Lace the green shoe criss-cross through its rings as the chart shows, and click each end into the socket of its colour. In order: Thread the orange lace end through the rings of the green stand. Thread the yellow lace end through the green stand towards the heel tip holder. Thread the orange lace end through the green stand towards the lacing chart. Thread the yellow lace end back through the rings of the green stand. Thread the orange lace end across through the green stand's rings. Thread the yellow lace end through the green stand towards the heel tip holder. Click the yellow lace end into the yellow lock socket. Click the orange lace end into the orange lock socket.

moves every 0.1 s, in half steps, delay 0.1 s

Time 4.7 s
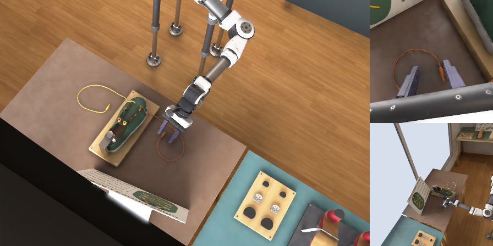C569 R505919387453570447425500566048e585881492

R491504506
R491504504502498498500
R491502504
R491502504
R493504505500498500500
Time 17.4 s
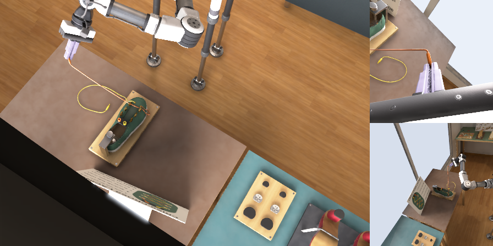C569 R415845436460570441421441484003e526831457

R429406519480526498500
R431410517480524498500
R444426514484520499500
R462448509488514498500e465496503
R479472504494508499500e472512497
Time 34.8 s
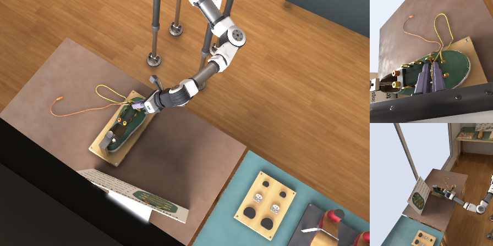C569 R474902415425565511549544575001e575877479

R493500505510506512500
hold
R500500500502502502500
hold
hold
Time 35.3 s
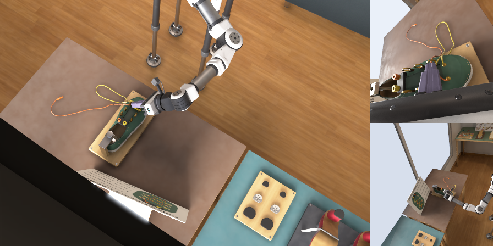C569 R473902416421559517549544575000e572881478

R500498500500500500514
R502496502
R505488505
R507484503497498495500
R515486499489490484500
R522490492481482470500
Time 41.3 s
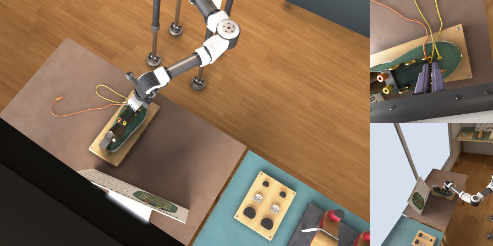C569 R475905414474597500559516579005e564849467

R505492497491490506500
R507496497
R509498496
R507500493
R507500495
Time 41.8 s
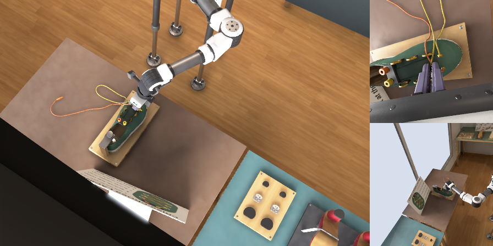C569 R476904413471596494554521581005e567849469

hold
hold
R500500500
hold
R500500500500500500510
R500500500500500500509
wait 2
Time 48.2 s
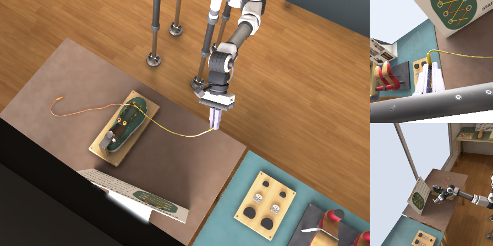C569 R546850372499570429421543544005e587832492

R497624516518476512500
R497624514518476512500
R497624514518474512500
R497620514518474514500
R506612509518474514500
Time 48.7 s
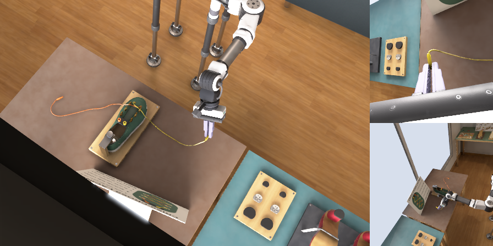C569 R545888376506582444407525528005e587846488

R519600506520474514500
R531584508522472514500
R540572512522470514500
R539564522520470514500
R527558530520472514500
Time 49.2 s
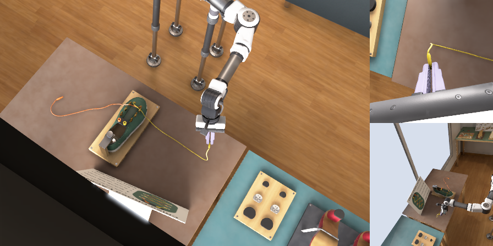C569 R553912379507593463401509505005e585856485

R514550535518474512500
R500542533517478509500
R495528524511486506500
R495516513505492505513
R497508507504496503500
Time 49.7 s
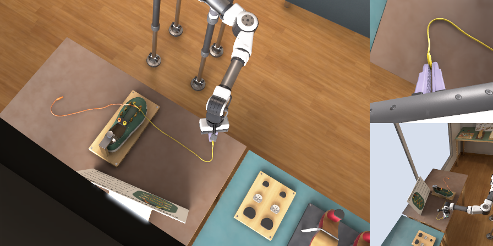C569 R555923387504597477401501486005e585860485

hold
R500500500500500500500
hold
hold
hold
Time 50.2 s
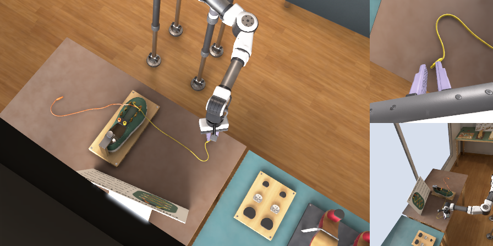C569 R554924387503598478401500485018e585860485

hold
R500490500
R496476501
R477458506498504502500
R453444511495510503500
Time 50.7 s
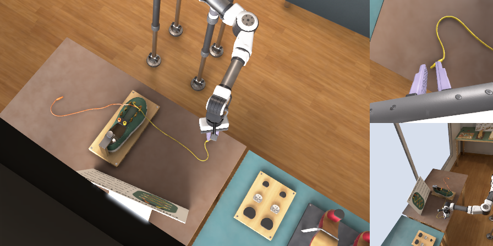C569 R553921388503597478401500485018e585858485

R419438519491516502500
R391440526489522504500
R378442530489526506500
R376444531489526506500
R374444531489526506500
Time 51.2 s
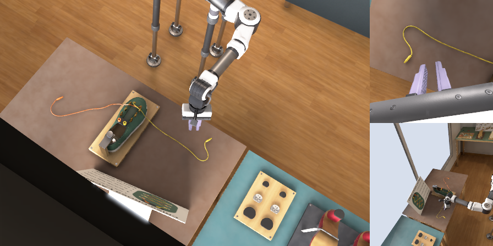C569 R528904394495595469400496504018e585852485

R374444531489526506500e480492478
R376444531488526508500e473488472
R376446531488524508500e469486470
R374454531489524506500
R372466532489526506500
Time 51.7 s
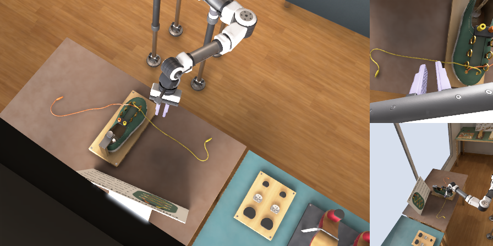C569 R494888403481590461404492528018e577848477

R367482534489526506500
R363494535487526506512
R365506535487526506500
R376516531489524506500
R385528529489524506500
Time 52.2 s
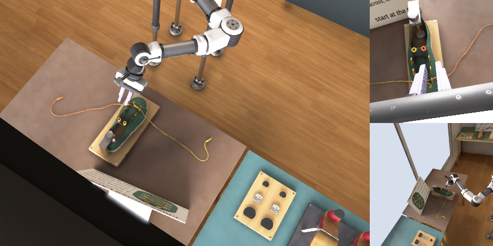C569 R458886412467584457414492551018e561848465

R389540528489524506500
R391544526489522506500
R393544526489522506500
R395546527489522506500
R395546525489522506500
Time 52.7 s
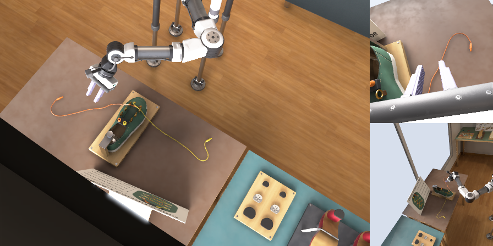C569 R427897420453578458428494569030e543856457

R393546524489522506500
R393546524489522504500
R397546525489520504500
R408548521491518506500
R436550514493514505500
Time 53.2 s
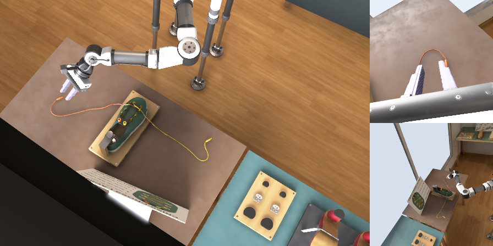C569 R401908427443572460442499581030e526864454

R466550508496508501500
R487538502
R498524500e496512501
R500512498e500504500
Re500500500
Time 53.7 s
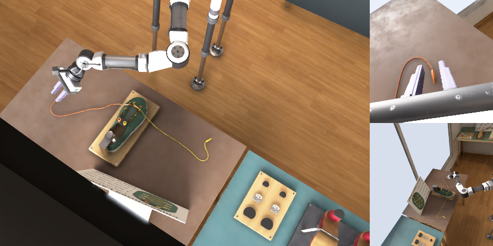C569 R392919429439570462448500585030e518871455

hold
R502500498
hold
hold
R500502500500500500486
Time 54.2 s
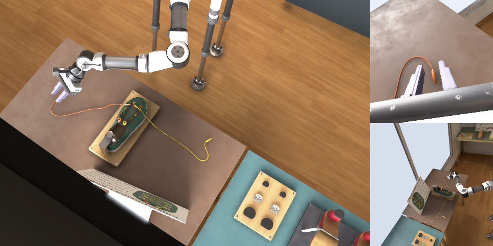C569 R392920429439569462448500585030e519871455

R498506498500502500500
R498510498
R498512498502504498500
R498510500
R500508498
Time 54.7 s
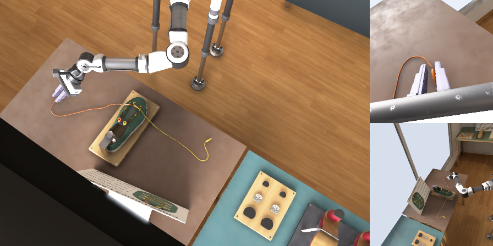C569 R392922429438570464450500586016e518871455

R500508498
R500508498
R498508500
R498506498
R500506498
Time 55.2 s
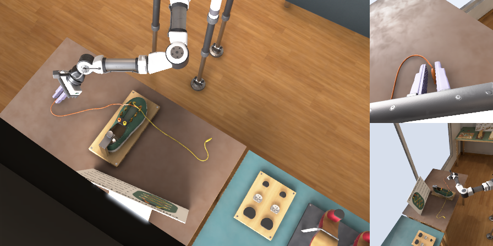C569 R391924428438570464450500586016e518872455

R500506500
R500500500
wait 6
R500500500500500500484
hold
hold
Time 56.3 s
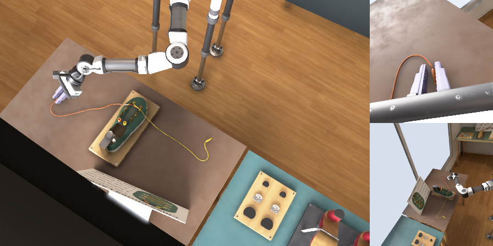C569 R391924428438570464450500586016e518873455

hold
hold
hold
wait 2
R504492501
R508482502
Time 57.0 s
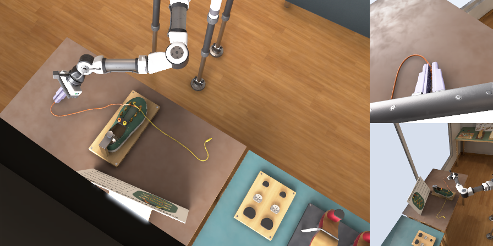C569 R392924428438570464450500586005e518872455

R519464506498504500500
R535452511496510499500
R555446523492522500500
R573446532486532499500
R588450539484538499500e609446517
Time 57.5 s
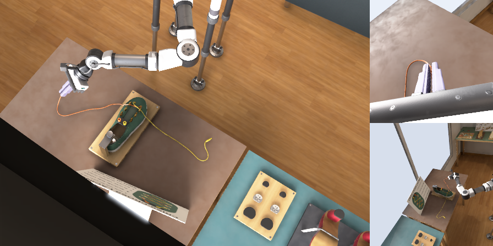C569 R404911433433568469463506593005e534864456

R595452545484544501500e617434527
R600452542482546501500
R601454534482546501500
R590462511482544501500e586420549
R578476488484538499500e571482542
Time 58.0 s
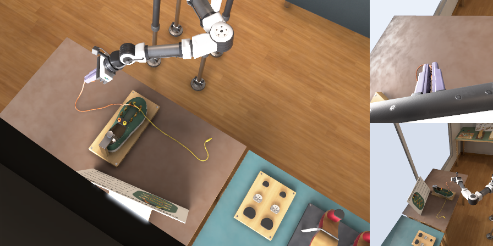C569 R428899442424563485499522598005e559849464

R574482474484538499500e564572537
R583484461484544501500e552612536
R591482452482548501500e536596533
R592486446482546501500e516566521
R588492444484538501500e506538511
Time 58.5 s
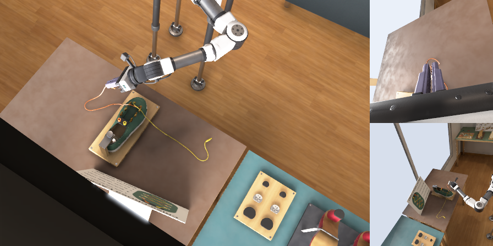C569 R453893431422562507539540583005e575865476

R578500446490526500500
R565506449496512499500
R550512451498504500500
R537518456
R521522465
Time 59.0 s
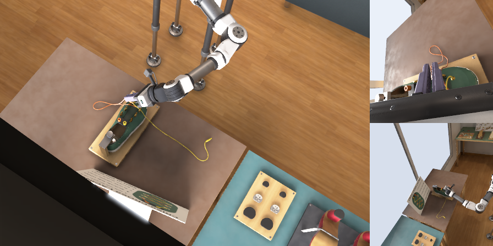C569 R469895417423562514549544575005e574870476

R511520474
R505514483
R500508492
hold
R500500500
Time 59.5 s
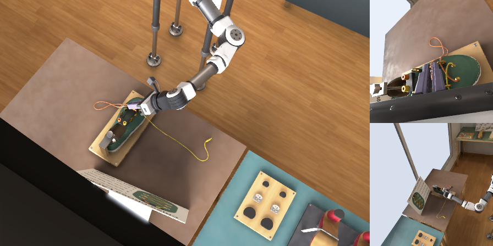C569 R470899413423562514549544575005e572871475

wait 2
R500500498
R499502494
R496504491
R496504491
R496504491
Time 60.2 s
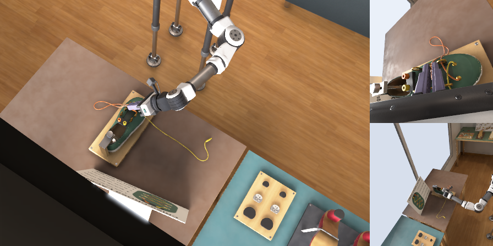C569 R469899412423562514549544575005e571871474

R496504489
R496502489
R502500492
R505500495
R509500496
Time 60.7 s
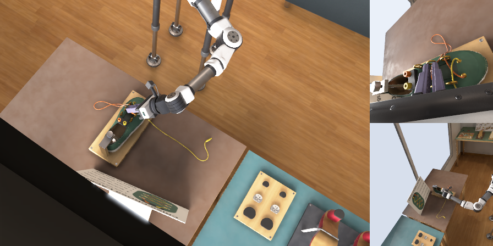C569 R469900410423562514549544575005e570871473

R509500494
R509500494500498498500
R507502493497496493500
R507502493491492484500
R507502493486488479500
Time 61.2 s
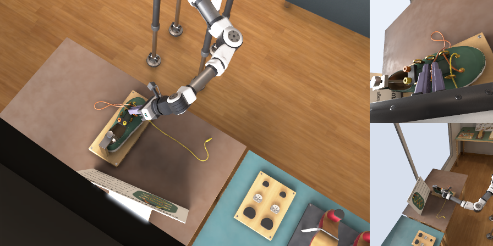C569 R471900408425565511549544576005e571868473

R507502495487490481500
R507500497492492488500
R505498497495496493500
R500500500502502502500
hold
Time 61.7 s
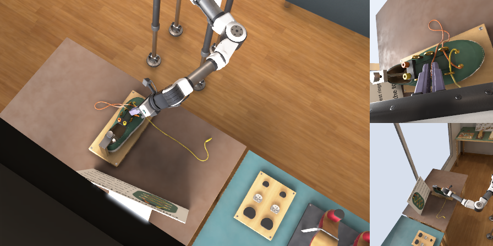C569 R472901407433574501549544575005e573863474

hold
R500500500
hold
hold
R500500500502502502510
R498500500501502504509
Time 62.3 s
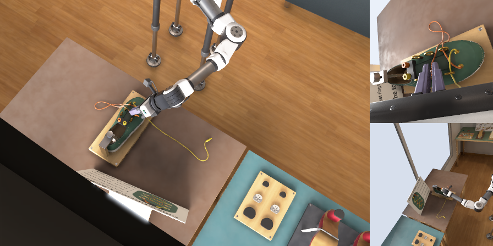C569 R472901407431572503549544575005e572864474

R498500500502500502500
hold
R500498502
R503490505
R507480507498500498500
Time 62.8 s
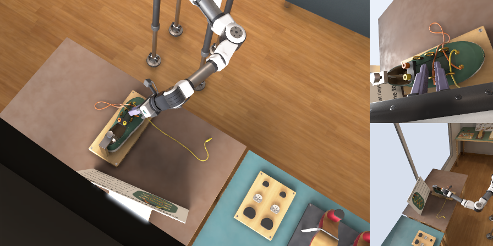C569 R472900408430572503549544576014e573864474

R513478505492494488500
R519484498485486475500
R523496488477478463500
R524504482472472456500
R522506482473474458500
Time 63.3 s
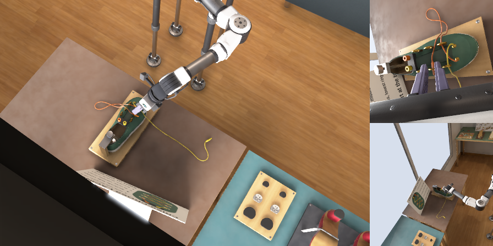C569 R477897407448584485549544576014e575852475

R515504487478480467500
R507502493487490481500
hold
hold
R499510496500498500500
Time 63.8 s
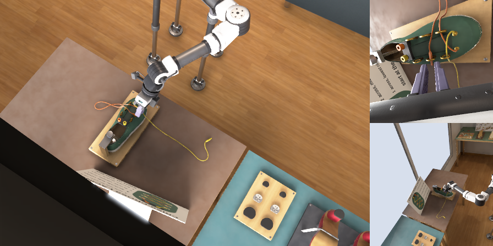C569 R479898404469589468548544576014e572837475

R497520493
R495524493500498498500
R495522493498498498486
R497512495
hold
